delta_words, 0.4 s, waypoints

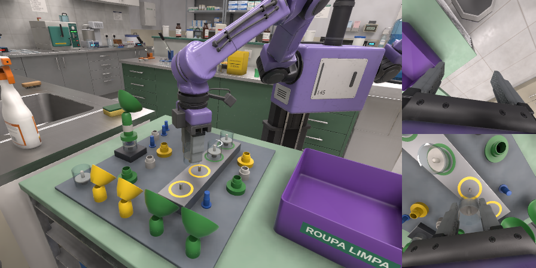R -13 275 457, 0 100 0, 44 0 -90, 41. L 593 89 515, 0 100 0, 98 0 20, 94. Base. Camera 371, 2 44 90, 100 -4 0

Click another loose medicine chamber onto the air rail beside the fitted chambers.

R right 20 down 8 away 4 tipaway 0 close 10 L left 1 tipaway 0 B501500500
